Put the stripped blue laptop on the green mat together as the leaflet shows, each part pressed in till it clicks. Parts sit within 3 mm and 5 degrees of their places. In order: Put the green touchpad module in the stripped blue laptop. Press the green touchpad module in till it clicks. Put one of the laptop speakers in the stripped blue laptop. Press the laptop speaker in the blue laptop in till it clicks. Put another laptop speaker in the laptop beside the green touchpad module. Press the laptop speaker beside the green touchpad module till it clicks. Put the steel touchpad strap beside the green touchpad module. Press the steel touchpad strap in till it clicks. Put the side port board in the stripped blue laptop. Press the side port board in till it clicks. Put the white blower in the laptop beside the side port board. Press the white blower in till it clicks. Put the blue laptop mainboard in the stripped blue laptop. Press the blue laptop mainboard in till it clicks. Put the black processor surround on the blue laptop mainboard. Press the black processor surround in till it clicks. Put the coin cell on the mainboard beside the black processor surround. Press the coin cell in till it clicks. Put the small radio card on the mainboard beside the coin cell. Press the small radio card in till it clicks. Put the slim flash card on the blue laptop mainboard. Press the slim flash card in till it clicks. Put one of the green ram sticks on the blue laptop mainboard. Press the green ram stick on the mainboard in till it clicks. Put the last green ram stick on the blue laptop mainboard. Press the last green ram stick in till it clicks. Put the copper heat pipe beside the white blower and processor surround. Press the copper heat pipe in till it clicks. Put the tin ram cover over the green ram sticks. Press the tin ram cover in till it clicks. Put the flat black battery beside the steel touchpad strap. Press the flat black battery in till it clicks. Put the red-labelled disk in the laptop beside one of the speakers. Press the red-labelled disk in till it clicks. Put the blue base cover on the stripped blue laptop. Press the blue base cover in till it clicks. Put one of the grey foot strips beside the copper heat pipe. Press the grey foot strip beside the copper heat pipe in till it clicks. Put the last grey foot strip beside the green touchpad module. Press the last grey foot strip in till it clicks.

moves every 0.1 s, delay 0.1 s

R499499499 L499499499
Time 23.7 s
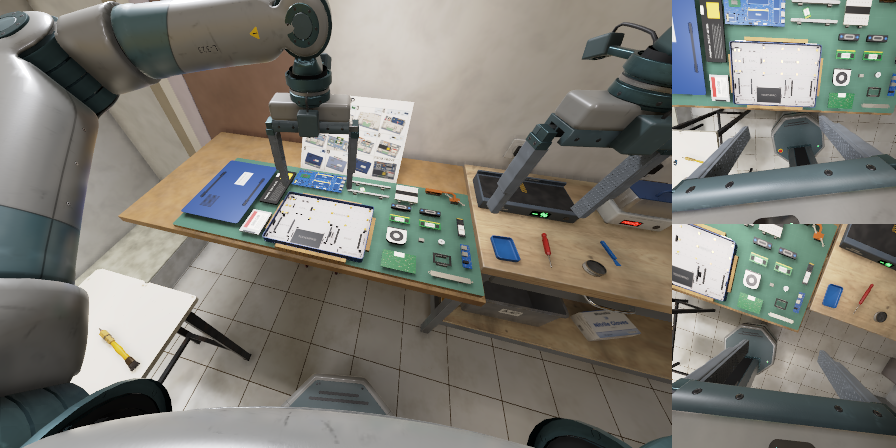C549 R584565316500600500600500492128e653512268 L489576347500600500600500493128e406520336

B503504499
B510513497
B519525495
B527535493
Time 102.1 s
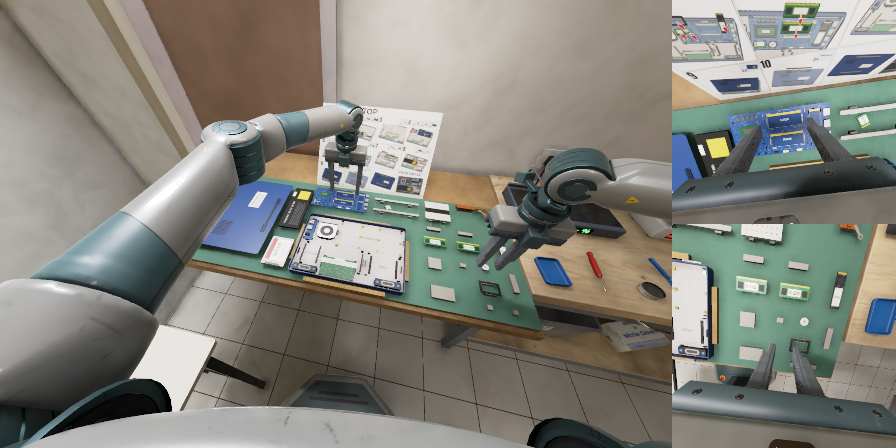C549 R594619321500600500598500478031e659539268 L508634408500600500598500479082e451556345

hold
L497499498
hold
hold
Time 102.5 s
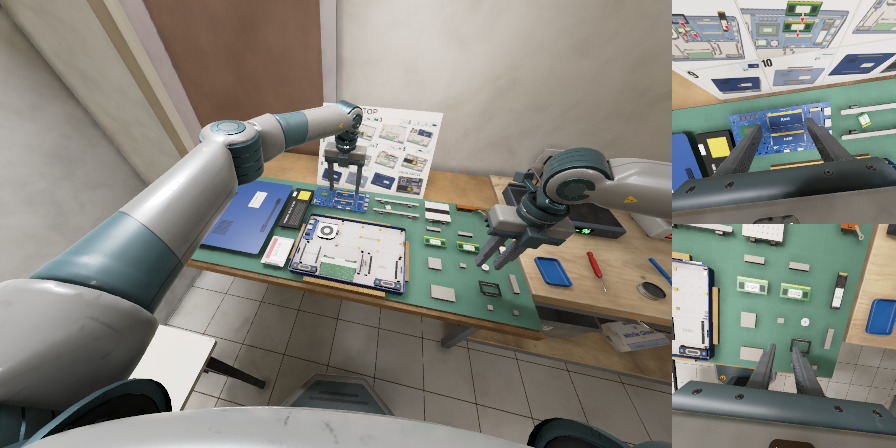C549 R594619322500600500598500478031e659539268 L507634408500600500598500479082e450556345

hold
L500505498
L500512497
L500516497
L499514498
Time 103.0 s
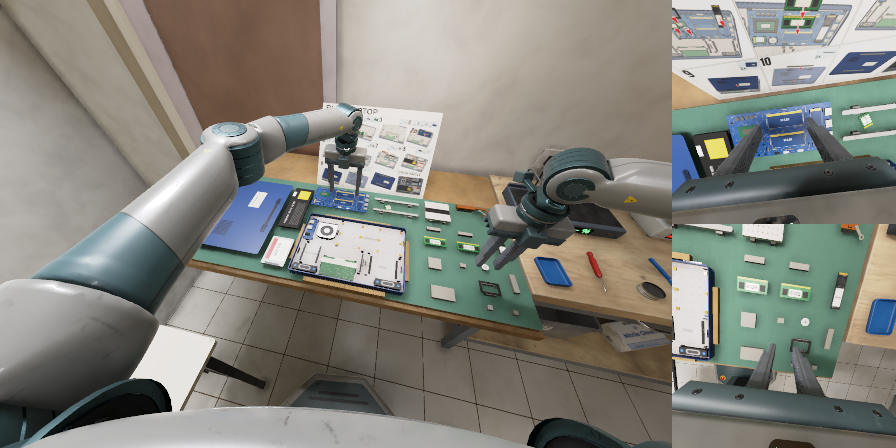C549 R594619322500600500598500478031e659539268 L507637408500600500598500479082e451557345

L499509498
L499505498
hold
L499500499
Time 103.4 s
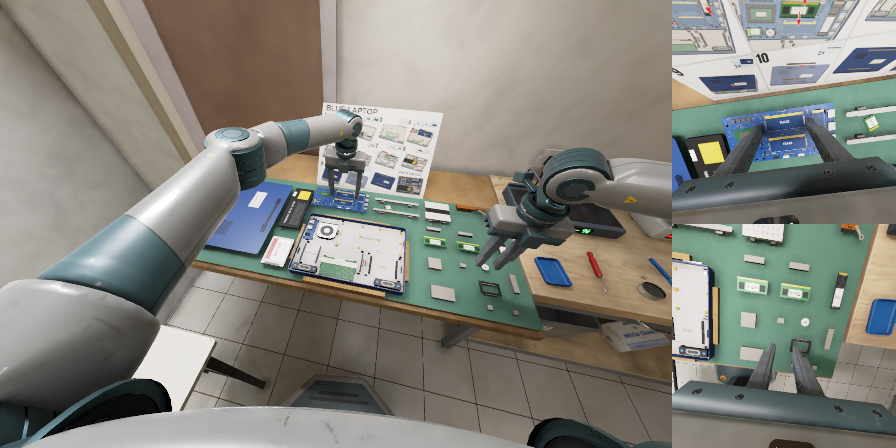C549 R594619321500600500598500478031e659539268 L508640408500600500598500479082e451559345

L499499499500500499488
hold
hold
L499499498500500500496
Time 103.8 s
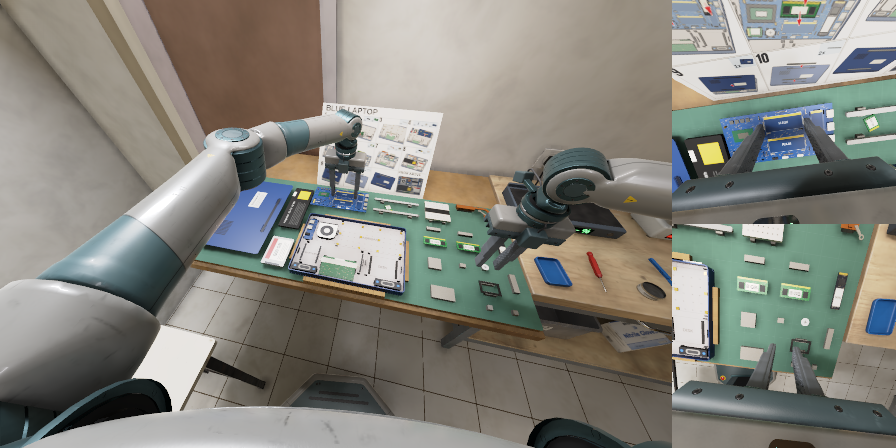C549 R594619322500600500598500478031e659539268 L508640408500600500598500479073e451559345

L499497498
L499487498
L500475497
L504466487
L511463474
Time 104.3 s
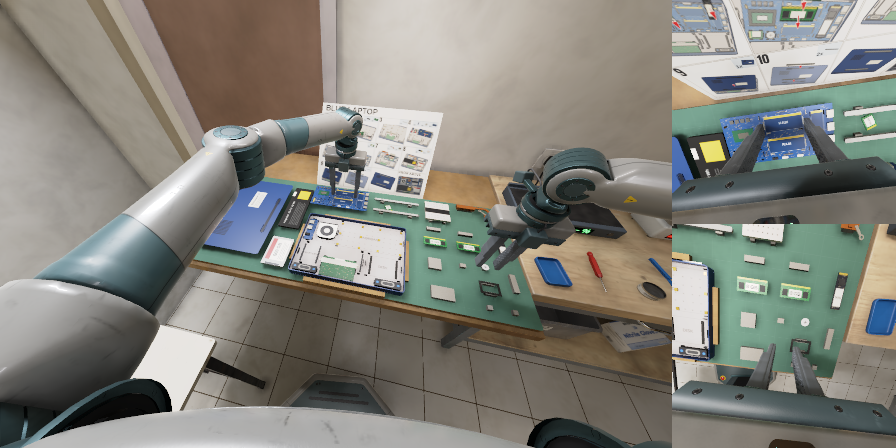C549 R594619321500600500598500478031e659539268 L508636407500600500598500479073e449556345

L518470459
L524480447
L528489439
L529495436
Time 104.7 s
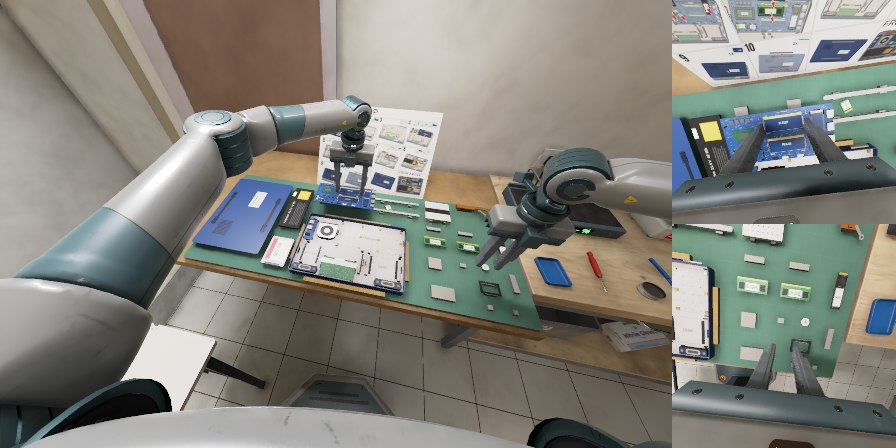C549 R594619321500600500598500478031e659539268 L514627395500600501598500479073e444550346

L529498436
L529500437
L527503441
L524507448
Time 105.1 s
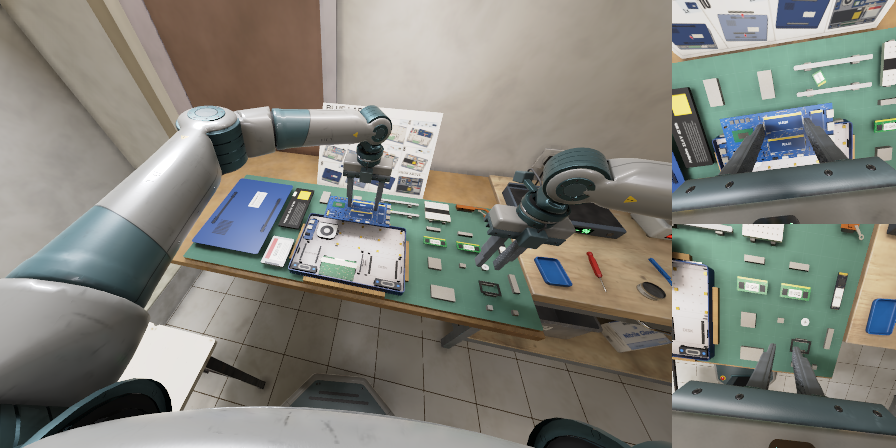C549 R594619322500600500598500478031e659539268 L524626375500600501598500479073e444550346

L518514460
L512519472
L506521483
L502519491
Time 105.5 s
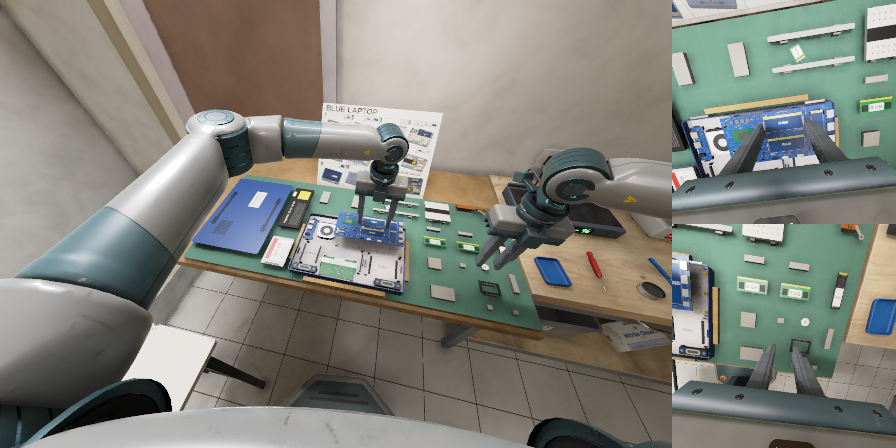C549 R593619322500600500598500478031e659539269 L530631363500600501598500479073e447553345

L500512496
hold
hold
hold
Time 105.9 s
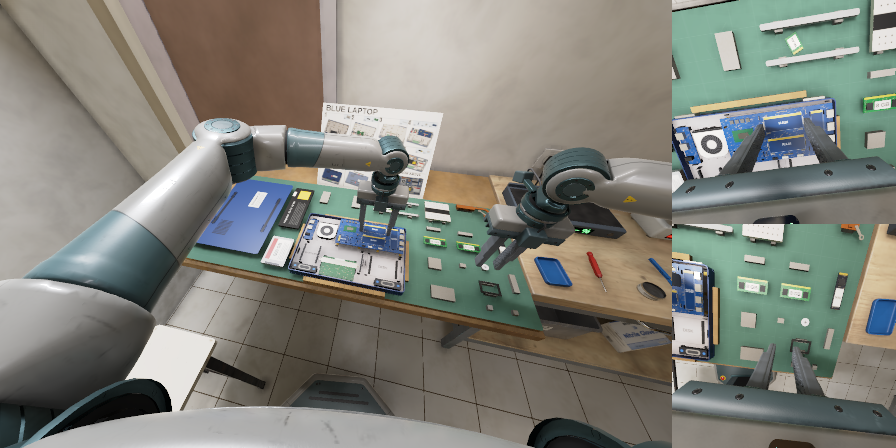C549 R593619322500600500598500478031e659539269 L530636361500600500598500479073e447555345

hold
hold
hold
L500499499
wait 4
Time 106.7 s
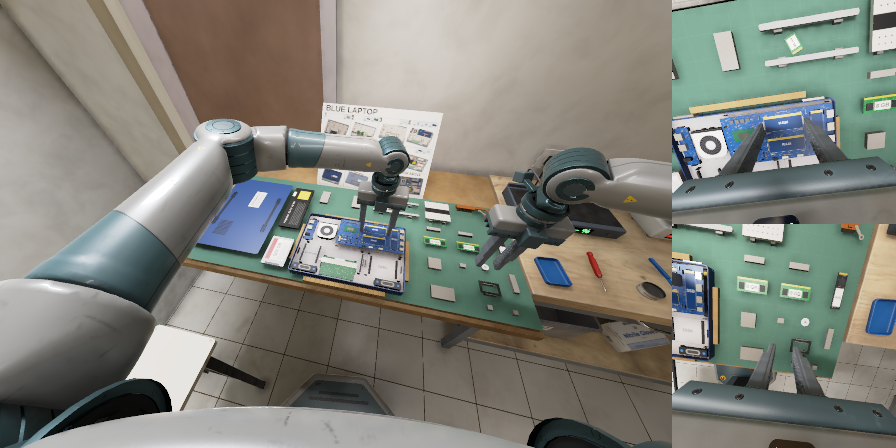C549 R594619322500600500598500478031e659539269 L531636361500600500598500479073e448555345

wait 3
L499501499500501500500
L499504499
L499506499
L499505499500501500500
L499504499
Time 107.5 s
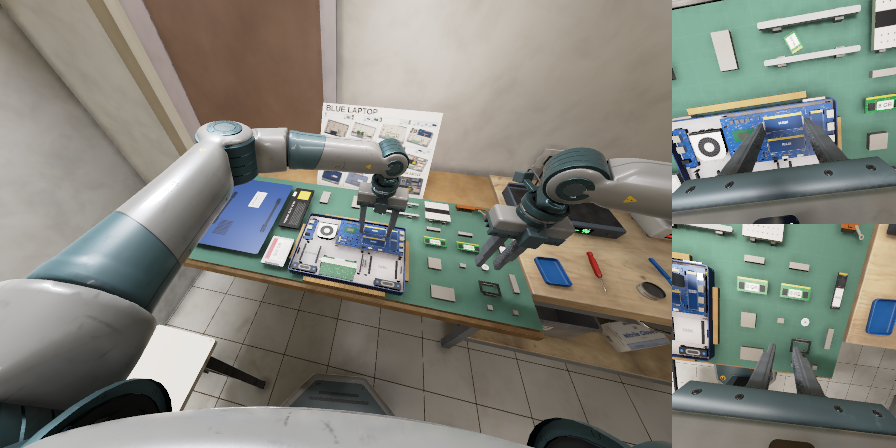C549 R594619322500600500598500478031e659539269 L531638361500600500598500478073e448556345

hold
hold
L499500499500500500510
L499499499500500500504
